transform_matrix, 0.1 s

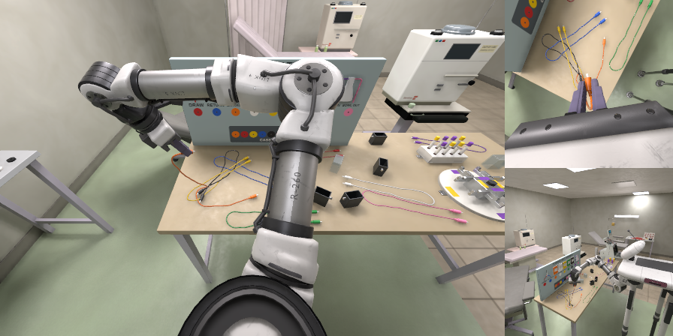R 658 191 289, 27 -35 -90, -79 -61 0, 11. Base. Head 0 45. Camera 251 0 624, 71 0 -71, 0 -100 0
matrix: 0.551 -0.790 0.267 0.658 -0.710 -0.613 -0.348 0.191 0.439 0.002 -0.898 0.289; gripper: 0.011
base: 0.000 0.000 0.000
head: 0.001 0.786

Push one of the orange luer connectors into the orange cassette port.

matrix: 0.552 -0.790 0.268 0.638 -0.709 -0.613 -0.348 0.208 0.439 0.002 -0.899 0.292; gripper: 0.000
head: 0.003 0.786
